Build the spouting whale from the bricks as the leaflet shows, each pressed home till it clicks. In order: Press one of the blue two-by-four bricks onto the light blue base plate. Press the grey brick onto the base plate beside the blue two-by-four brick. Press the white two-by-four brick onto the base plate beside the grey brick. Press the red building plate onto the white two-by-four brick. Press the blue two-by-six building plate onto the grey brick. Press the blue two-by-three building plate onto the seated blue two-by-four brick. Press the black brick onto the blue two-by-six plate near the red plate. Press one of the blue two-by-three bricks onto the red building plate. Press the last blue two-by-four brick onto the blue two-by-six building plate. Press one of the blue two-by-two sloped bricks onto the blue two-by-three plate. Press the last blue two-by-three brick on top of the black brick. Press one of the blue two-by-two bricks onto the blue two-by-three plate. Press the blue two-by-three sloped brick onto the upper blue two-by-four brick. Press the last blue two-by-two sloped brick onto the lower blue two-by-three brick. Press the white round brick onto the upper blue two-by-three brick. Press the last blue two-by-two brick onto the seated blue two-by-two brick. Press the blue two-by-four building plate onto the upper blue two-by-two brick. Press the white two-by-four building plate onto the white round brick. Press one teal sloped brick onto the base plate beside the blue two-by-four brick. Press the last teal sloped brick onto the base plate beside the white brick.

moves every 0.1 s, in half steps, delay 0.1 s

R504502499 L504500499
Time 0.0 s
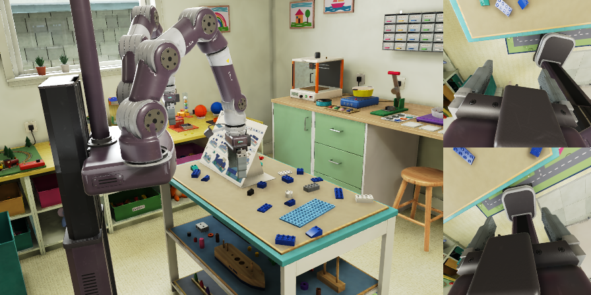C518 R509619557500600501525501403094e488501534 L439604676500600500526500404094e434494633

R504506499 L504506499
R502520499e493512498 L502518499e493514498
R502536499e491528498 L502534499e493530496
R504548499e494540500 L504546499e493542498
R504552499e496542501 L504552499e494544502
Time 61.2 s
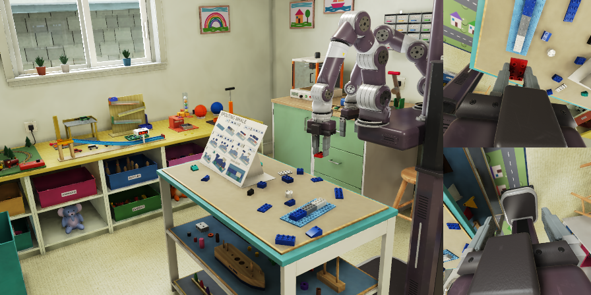C518 R654643726499600500585501552094e683524711 L589630601501600500428500569030e614513617

L498612507501508502500
L495612505501508502500
L495610505499506502500
L497604505499506502500
L499580504
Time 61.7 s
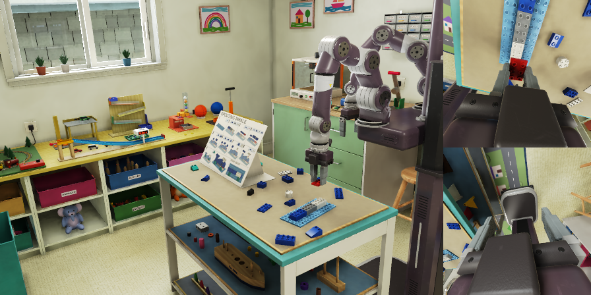C518 R654643726499600500585501552094e683524711 L588659603500600500432500574030e596535608

L499554502
L498528501
L500510500
hold
hold
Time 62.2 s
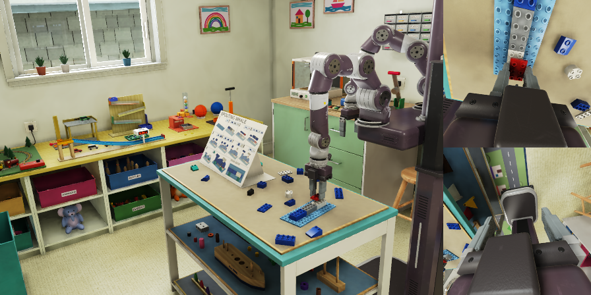C518 R654643726499600500585501552094e682524711 L588669604499600500433500574030e592542606

hold
hold
L499504498
L498506499
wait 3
L510506499
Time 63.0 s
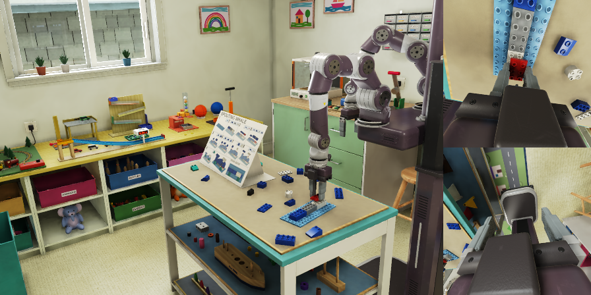C518 R654643726499600500585501552094e682524711 L588669603500600500433500574030e592542606

L518510497
L514512498501500498500
L506512498
L500508500500500500500
L502506501
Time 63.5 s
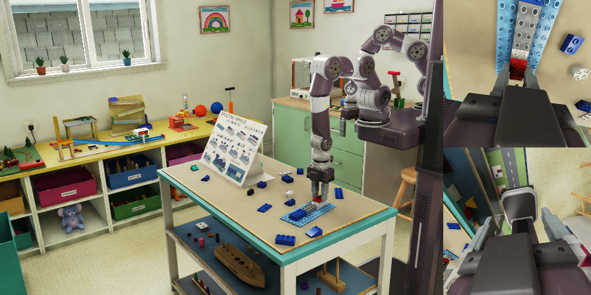C518 R654643726499600500585501552094e682524711 L590671603500600501433500574030e592544605

L502506499
L501506498
L502510499
L500516500
L500522500
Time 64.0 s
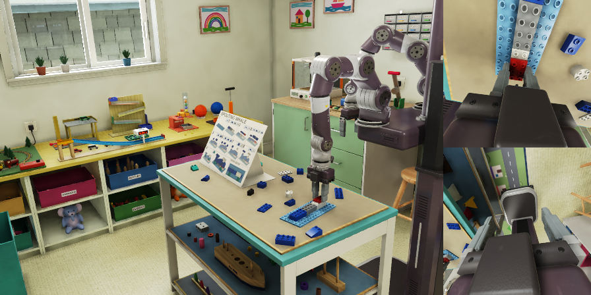C518 R654643726499600500585501552094e682524711 L590671603500600500433500574030e592545605

L500526500
L500524500
hold
hold
L500512500
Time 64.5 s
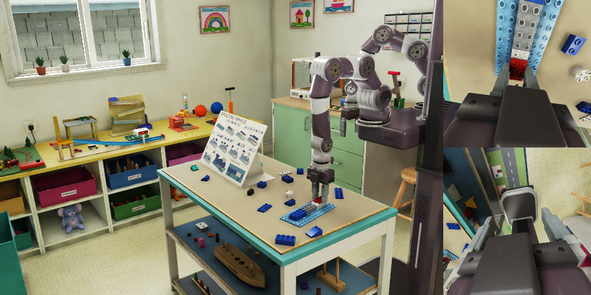C518 R655643726499600500585501552094e682524711 L590672603500600500433500574030e592545605

L500502500500500500512
L500500500
hold
hold
L502498501
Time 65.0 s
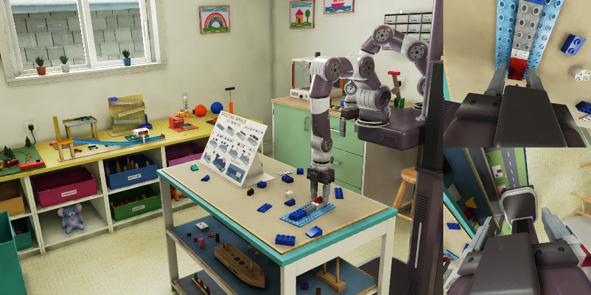C518 R654642726499600500585501552094e683524711 L590672603500600500433500574042e592545605

L505488505
L511476511500496500500
L530474533500480500500
L552482556500462500500
L566496569500450500500
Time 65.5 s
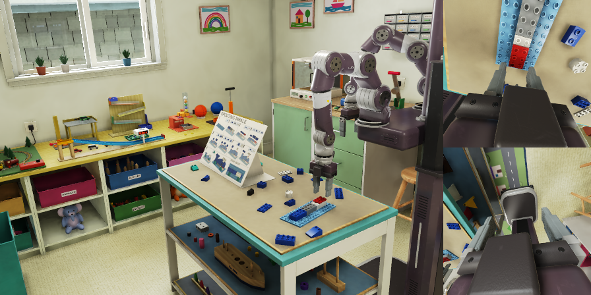C518 R654642726499600500585500552094e682524711 L596666610500600500423500564042e594540610

L572508576502442499506
L571520578502442499500
L565526573502446499500
L550530553502466499500
L529530530502486499500
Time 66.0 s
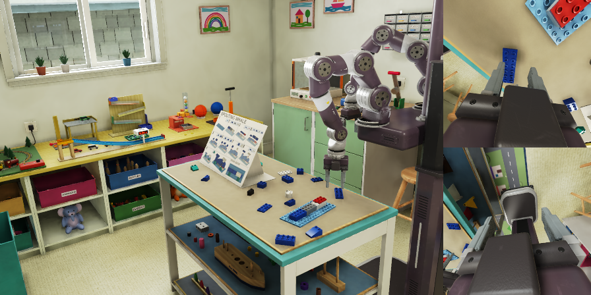C518 R654643726499600500585501552094e682524711 L614671630500600500402500522048e589549624

L511520511
hold
hold
hold
L506502498
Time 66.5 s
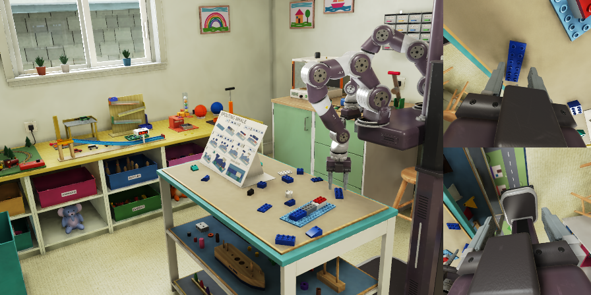C518 R654643726499600500585501552094e683524711 L615673631500600500402500521048e588552626

L512500497
hold
L503500497
hold
hold
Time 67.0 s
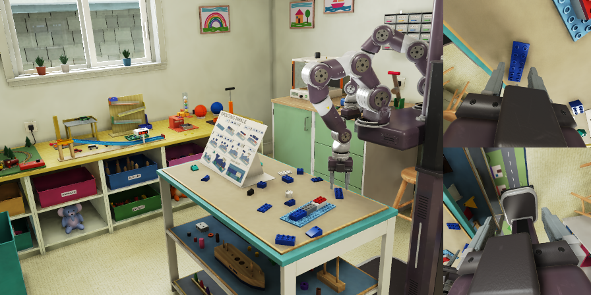C518 R654643726499600500585501552094e682524711 L617672630500600500402500521048e588552624

L500514500500498500500
L500526500
L499530498
L499526498
L502516499
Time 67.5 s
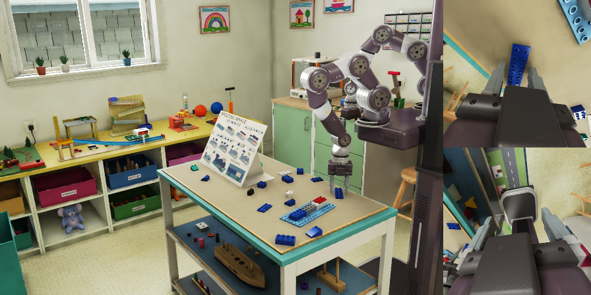C518 R654643726499600500585501552094e683524711 L616678630501600500402500520048e587558624

hold
hold
L499502498500500500460
L499504498500500500460
L500504500500500500469
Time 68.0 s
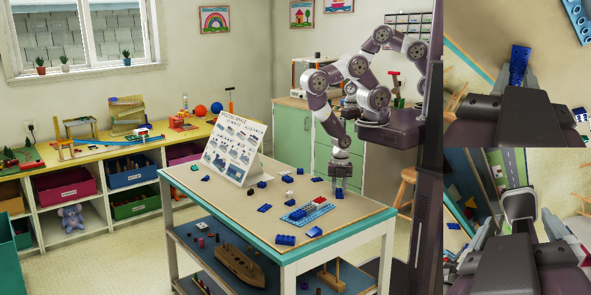C518 R654643726499600500585501552094e682524711 L617678630500600500402500520031e587559624

hold
L499500498
L497488497
L491474490500502500500
L474462474500510500500
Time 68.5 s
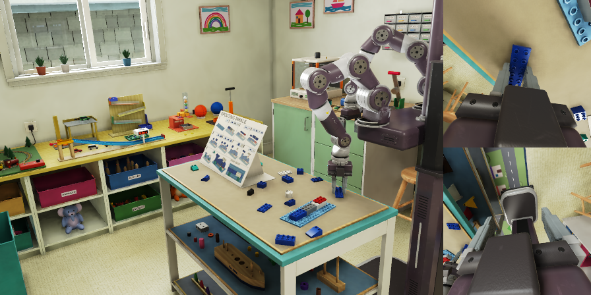C518 R654643726499600500585501552094e682524711 L615674629500600500402500522030e588555623

L457458456500518500500
L441462441500526500500
L432470433500530500500
L430476432500532500500
L427480431498532501500
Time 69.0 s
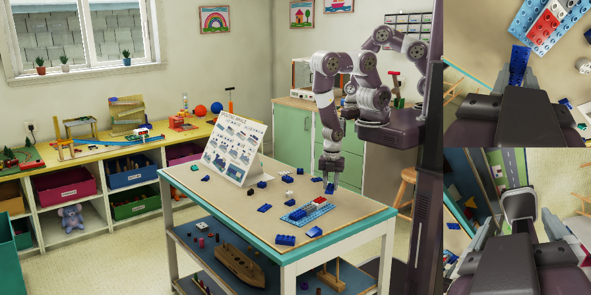C518 R654643726499600500585501552094e682524711 L600666614500600501410500543030e595539611

L427480431498532501500
L428480432498532501500
L430486434500530500500
L433496437500528500500
L444514445500526500500
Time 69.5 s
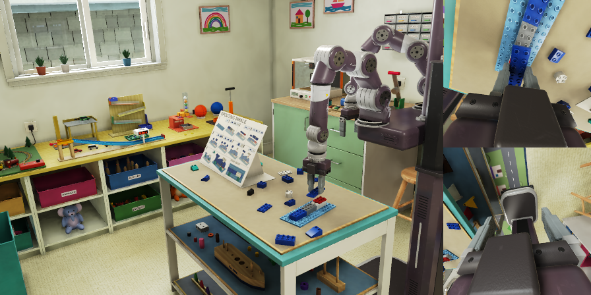C518 R654643726499600500585501552094e683524711 L580661595500600501427500569030e595536605

L457532456498522501500
L475540476
L489538491499504502500
L498524499
hold
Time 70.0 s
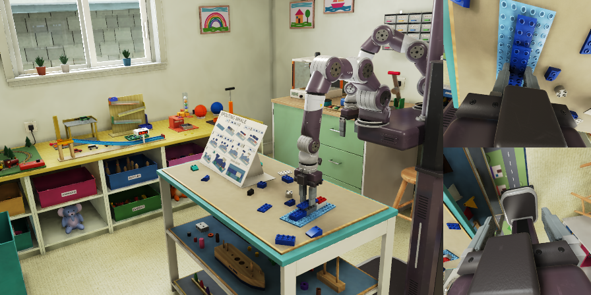C518 R654643726499600500585501552094e682524711 L575669590500600500433500574030e591545601

hold
hold
L507506504501502498500
L510510508
L510512506
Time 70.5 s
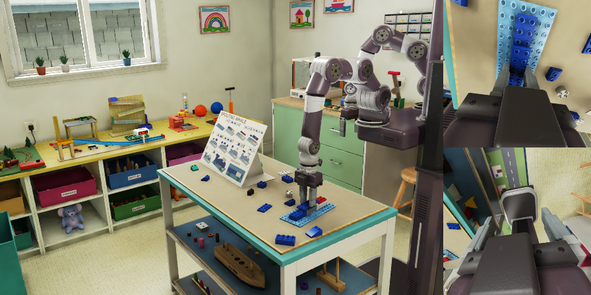C518 R654643726499600500585501552094e682524711 L576670591501600501434500575030e591545601

L505512503
hold
L501508502
L500512500
L500518500
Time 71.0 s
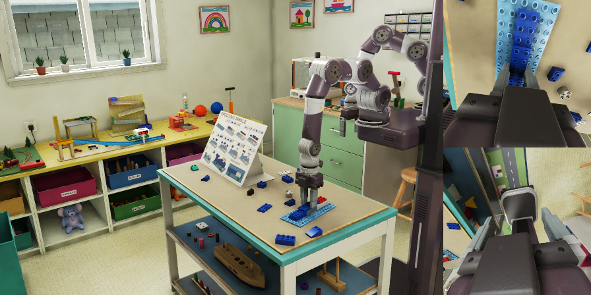C518 R654643726499600500585501552094e682524711 L577671591500600500433500574030e591547601

L502526499
L502534499
L502536499
hold
hold
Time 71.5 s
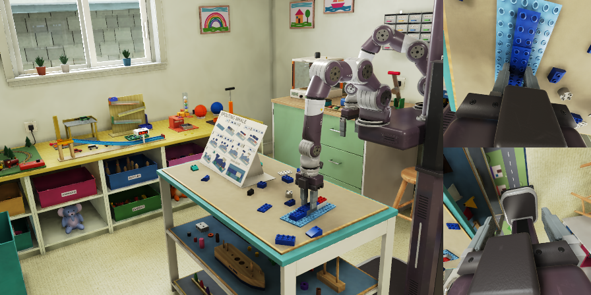C518 R655643726499600500585501552094e682524711 L577672591500600500433500574031e590548600

L502514499
L502504499501500498512
L502500499
hold
L500500500500502500500
L501498502
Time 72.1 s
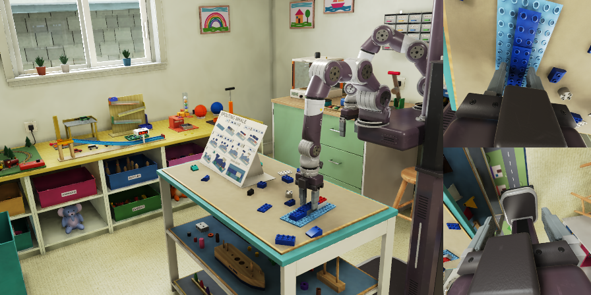C518 R654642726499600500585501552094e683524711 L577672591501600501434500575043e590547600

L501484504
L503468510499500502500
L510460528499504502500
L518462553500510500500
L525478578500514500500
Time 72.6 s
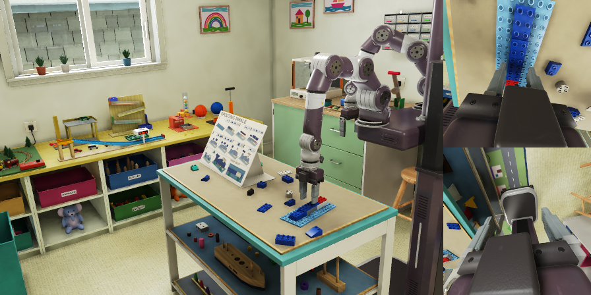C518 R654642726499600500585500552094e682524711 L578665596500600500435500576043e593539606

L530494595500516500506
Re498500501 L532506603501516498500e495496574
L533510607501518498500e493502581
L534512609500518500500e489506588
L533512607500518500500
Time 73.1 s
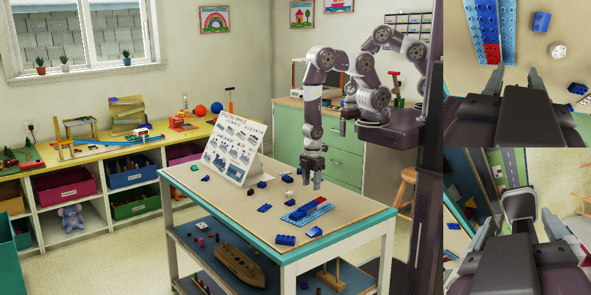C518 R654642726499600500585500552094e682524711 L586664622500600499448501585049e590537626

L535514607502518499500
L534514609502518499500
L536514608502518501500
L535514607504518501500
L534520605504518499500
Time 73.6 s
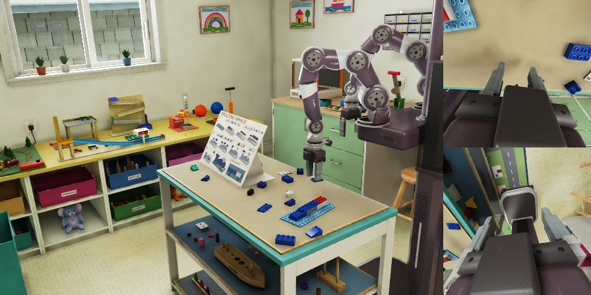C518 R654643726499600500585500552094e682524711 L595667651499600498463501593049e592540656

L531524599502516499500
L524530572502510499500
L513530542504504499500
L505520517
hold
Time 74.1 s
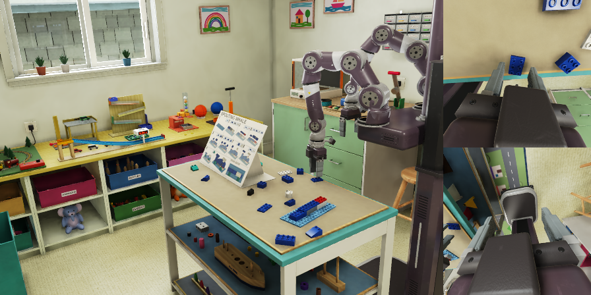C518 R654643726499600500585501552094e682524711 L601673670500600499472501596049e597546673

hold
hold
L505502495
L510500491
hold
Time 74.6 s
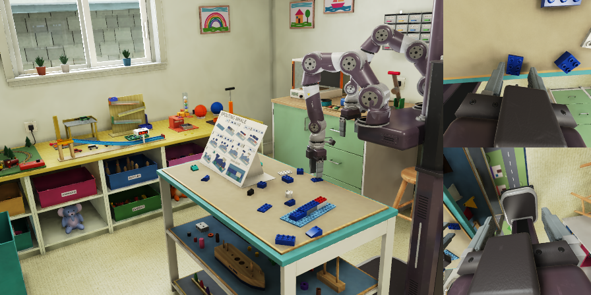C518 R654643726499600500585501552094e682524711 L602673669500600500472500596049e597546673

hold
L499502498
hold
L499504498
L499514498
L501524498
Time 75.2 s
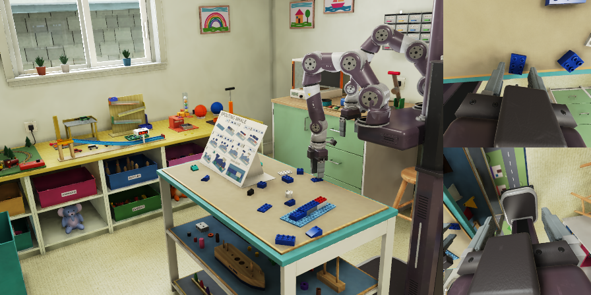C518 R654643726499600500585501552094e682524711 L602674669500600500472500596049e597547673

L501528498
L499526498
L501518498
hold
hold
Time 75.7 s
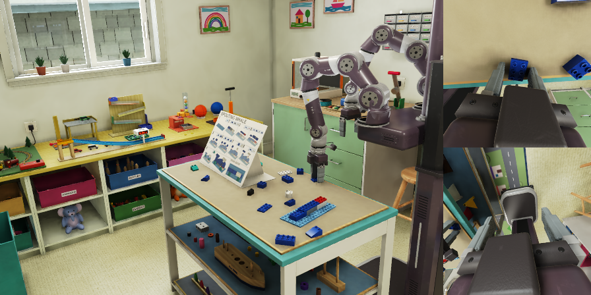C518 R654643726499600500585501552094e682524711 L602679668500600500472500596049e595552674

L500502500500500500460
L500502500500500500460
L499502498500500500469
hold
L499498498
L498484494
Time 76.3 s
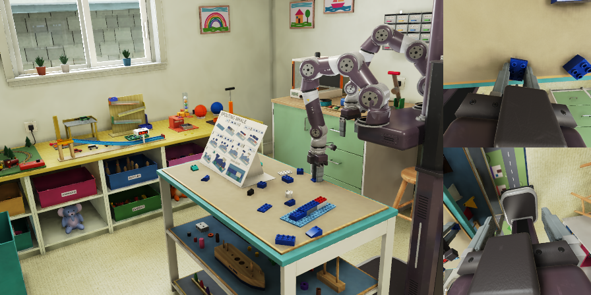C518 R654643726499600500585501552094e682524711 L602679668500600500472500596030e595552674

L493470483
L480464458500496500500
L469464430500490500500
L460472411500488500500
L457480402498486499500
